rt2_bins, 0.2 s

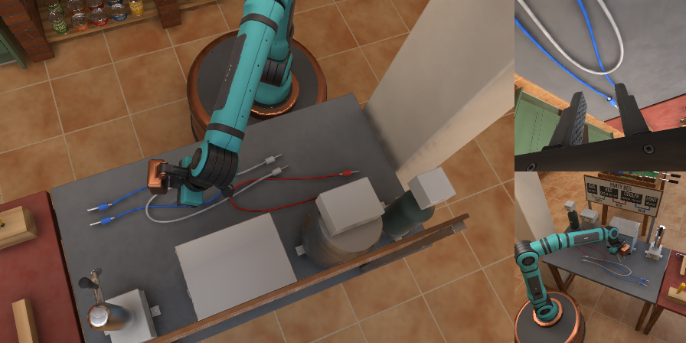R 376 -582 128, -28 -38 -88, 82 -58 0, 34. Camera 723 -667 1161, -25 26 -93, 59 80 7

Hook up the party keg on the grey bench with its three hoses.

0 123 122 103 137 122 129 191
